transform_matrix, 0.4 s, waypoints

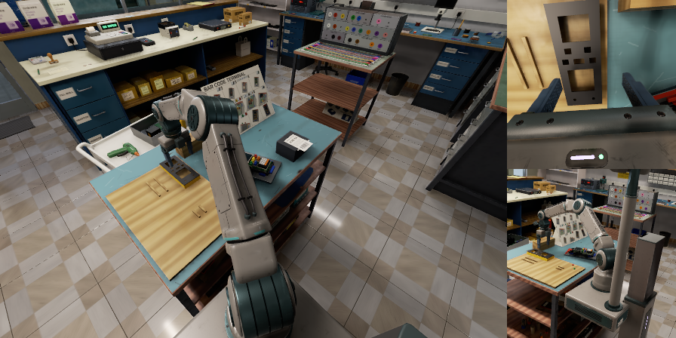R 686 -159 97, 0 0 -100, 8 -100 0, 90. Base. Camera -18 93 704, 51 -49 -70, -69 -72 0
matrix: 0.997 0.079 -0.005 0.686 0.079 -0.997 -0.004 -0.159 -0.005 0.003 -1.000 0.097; gripper: 0.090
base: 0.000 0.000 0.000

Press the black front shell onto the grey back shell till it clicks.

matrix: 0.997 0.075 -0.003 0.696 0.075 -0.997 -0.003 -0.141 -0.003 0.003 -1.000 0.083
base: 0.000 0.000 0.001
